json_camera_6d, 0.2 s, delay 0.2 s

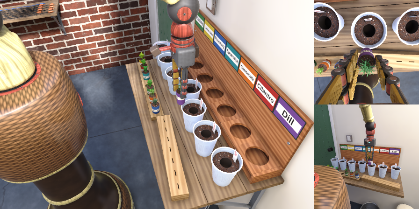R 82 -52 779, 6 70 71, 22 68 -70, 32. Base. Camera 722, -6 -71 -70
{"arm": {"position": [0.082, -0.052, 0.779], "rotation": [0.974, -0.197, 0.114, 0.220, 0.683, -0.697], "gripper": 0.032}, "base": [0.000, 0.000, 0.000]}

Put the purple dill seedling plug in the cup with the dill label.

{"arm": {"position": [0.131, 0.011, 0.713], "rotation": [0.972, -0.204, 0.118, 0.228, 0.676, -0.701], "gripper": 0.031}, "base": [0.000, 0.000, 0.000]}
